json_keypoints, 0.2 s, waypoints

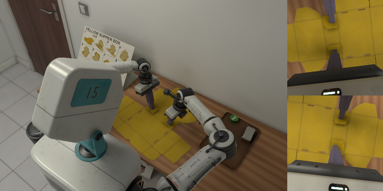R 540 -46 20, 6 25 -97, 97 -23 1, 0. L 578 88 20, -4 -25 -97, -98 21 -2, 0. Base. Camera -214 -386 1064, 58 38 -72, 56 -83 0
{"right": {"points": [532.6, -76.1, 135.8, 530.4, -43.8, 19.8, 549.8, -48.3, 19.9]}, "left": {"points": [582.4, 117.7, 135.7, 567.9, 90.0, 19.4, 587.4, 85.7, 19.7]}, "base": [0.0, 0.0, 0.000]}

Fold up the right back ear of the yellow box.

{"right": {"points": [533.2, -76.7, 162.4, 529.9, -46.4, 45.9, 549.4, -50.9, 45.9]}, "left": {"points": [582.1, 116.9, 142.9, 565.4, 90.5, 26.6, 584.9, 86.0, 26.5]}, "base": [-0.1, 0.0, 0.000]}
